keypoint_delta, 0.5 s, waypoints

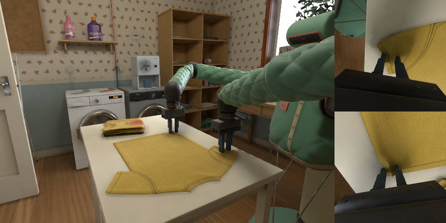R 26 329 924, 0 100 0, -88 0 -47, 24. L 225 328 704, 0 100 0, -88 0 -47, 26. Camera 343, 0 24 97, 100 2 0

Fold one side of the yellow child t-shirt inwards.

R497503498493500496506501503 L497503498503500502493501497
